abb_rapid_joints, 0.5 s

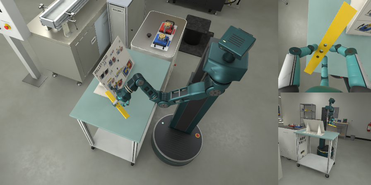R joints 77 41 102 32 -94 141, 271 -527 1029, 12 -32 -94, -88 39 -25, 35, tips 0 -31 153, 20 11 151, -20 12 150. Torso joints 636. Base. Camera 836 -226 2128, -53 -15 -83, -35 94 5
MoveAbsJ [76.8,41.5,102.3,32.2,-94.1,141.0], vmax, fine, tool0;
g_MoveTo 34.5;
Set_thumb [0.0,-30.6,152.6];
Set_index [19.8,11.4,150.6];
Set_middle [-20.1,11.6,150.5];
Set_torso [635.8];
Set_base [0.0,0.0,0.0];

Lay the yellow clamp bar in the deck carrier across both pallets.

MoveAbsJ [76.9,41.5,102.5,32.4,-94.2,141.1], vmax, fine, tool0;
g_MoveTo 19.5;
Set_thumb [0.0,-20.3,149.4];
Set_index [13.7,8.1,148.1];
Set_middle [-14.8,8.3,148.3];
Set_base [-68.1,0.0,-0.1];
